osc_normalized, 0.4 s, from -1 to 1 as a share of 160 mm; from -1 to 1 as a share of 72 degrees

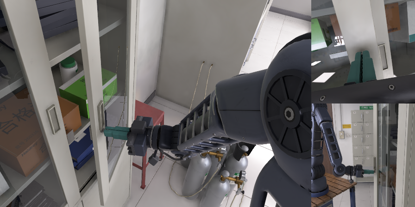R 694 6 1131, 59 79 -17, -80 60 -1, 2. Camera 220 126 1690, 65 -36 -67, -41 -91 9

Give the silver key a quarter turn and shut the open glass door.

[0.257, 0.311, -0.001, 0.007, 0.005, -0.145, 0.99]
